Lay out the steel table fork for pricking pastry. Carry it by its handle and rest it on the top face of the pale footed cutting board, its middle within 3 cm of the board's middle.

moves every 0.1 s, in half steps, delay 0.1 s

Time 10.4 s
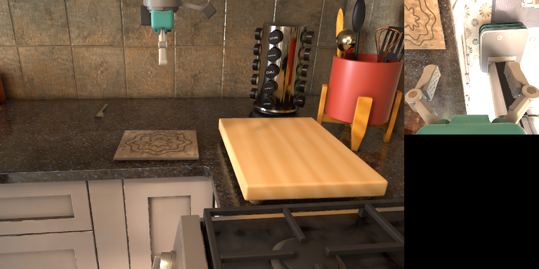C523 R481533416501600499511499401070e459484403

hold
R496500512501494498500
R491500527502488496495
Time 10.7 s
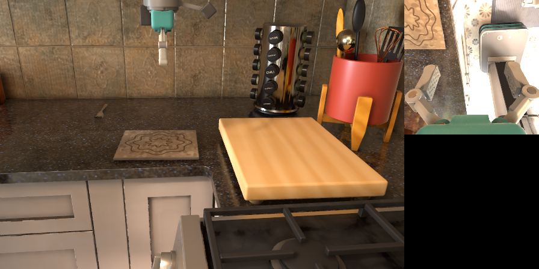C523 R481533416501600500513500401070e459484403

R484500546504478496500
R476500562505470494494
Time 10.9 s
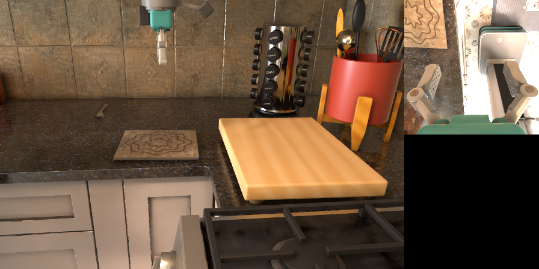C523 R479533421503600501520501402065e457484407

R470498572506466492500
R467498575509466491496
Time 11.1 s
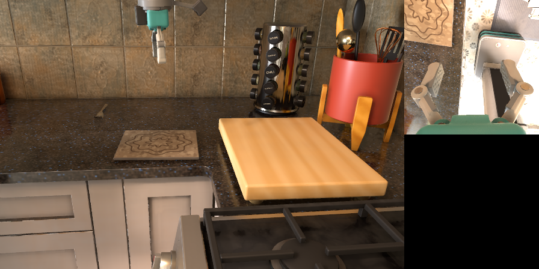C523 R476533429505600504533502405062e453484412

R466498572509466491500
R464498571508466493495
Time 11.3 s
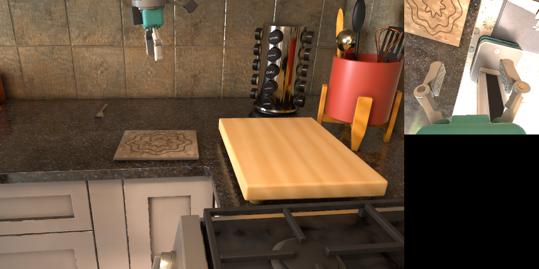C523 R472533437508599508545503411059e449484417

R460498574508466493500
R459496573508464493495
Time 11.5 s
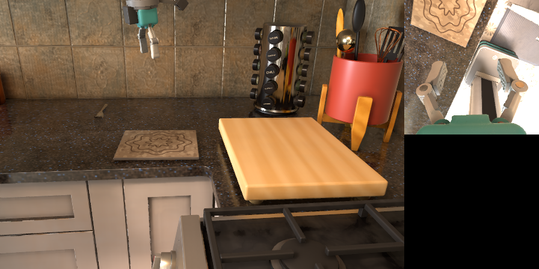C523 R468533445510599511556504417054e445484423

R453496570510464494500
R450496571510466494496
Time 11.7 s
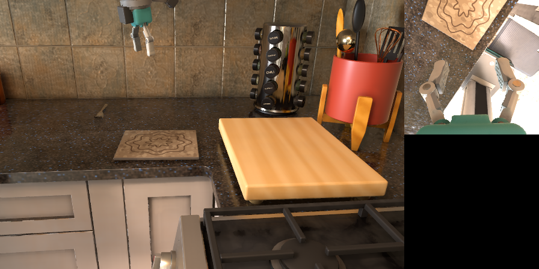C523 R463532453510598516567505426051e440484428

R447496570510466494500
R445496569510466494496
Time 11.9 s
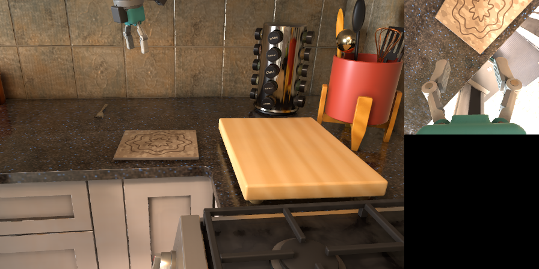C523 R457532461510597520576505435048e435484432

R443494568510466494500
R440494566510466494496
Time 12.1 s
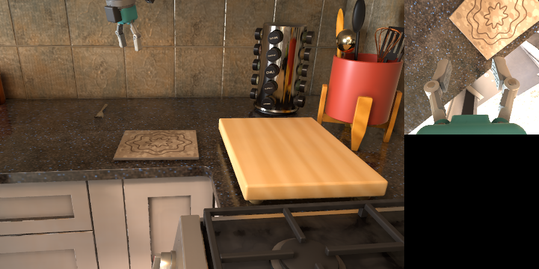C523 R451531468510596525584505446045e430484437

R436494564510464494500
R433494562510464494500
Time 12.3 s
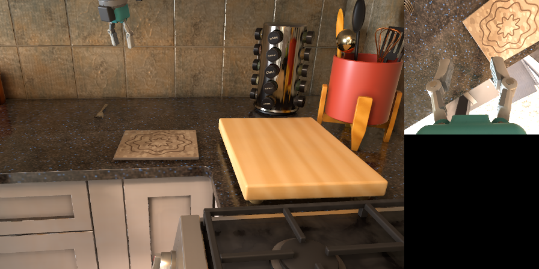C523 R444531476509595529591505458041e425484441

R431494561512466495500
R429492560511466496500
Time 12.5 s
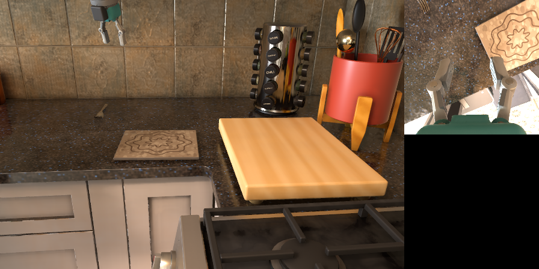C523 R437530483507594534595504470041e419484445

R426492557509466496500
R423492555511466496500
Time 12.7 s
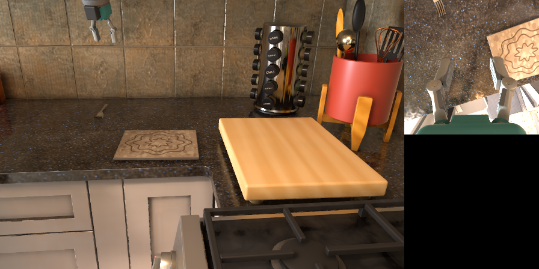C523 R429529489504593538598503483041e414484449

R426494550511466496500
R431494544509470496500
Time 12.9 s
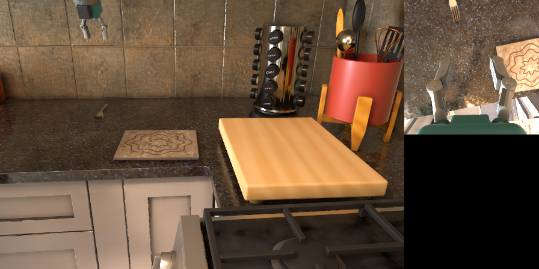C523 R420529495500591541600502496041e408484452

R443494534508476497500
R454494524505482498500
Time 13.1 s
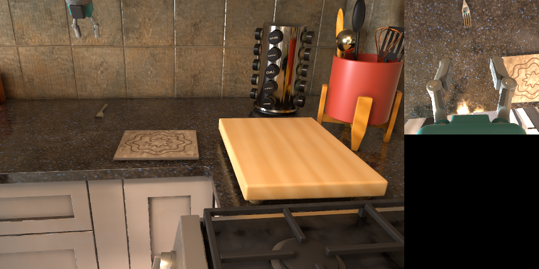C523 R414528499497590544600500505041e404484455

R474496512503488499500
R488498505
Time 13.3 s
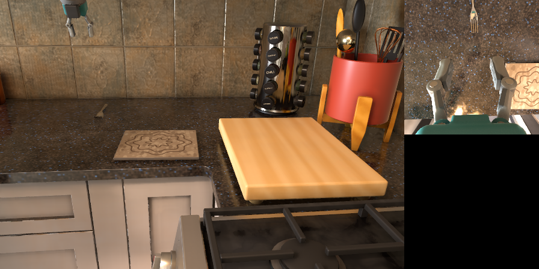C523 R411528500496589544599500510041e402484456

hold
hold
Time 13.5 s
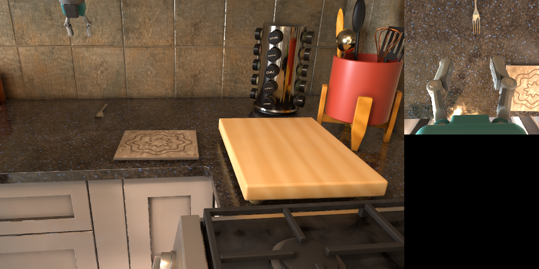C523 R410528501495589545599500511041e401484456

hold
R503502499
R503510499e503510499
R500520500e501520498
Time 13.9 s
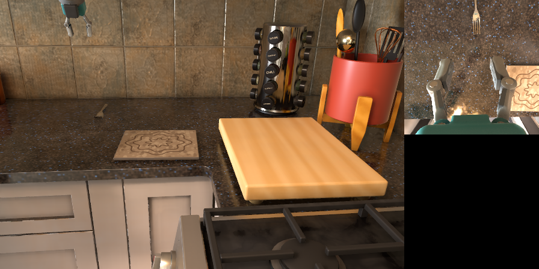C523 R410528500495589545599500510041e402485456

R498528499e500530500
R500538500e500536500
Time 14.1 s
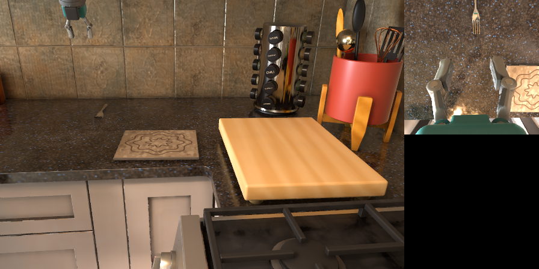C523 R410531500495589545599500511041e402488456

R500546500e501542503
R500554500e500544504
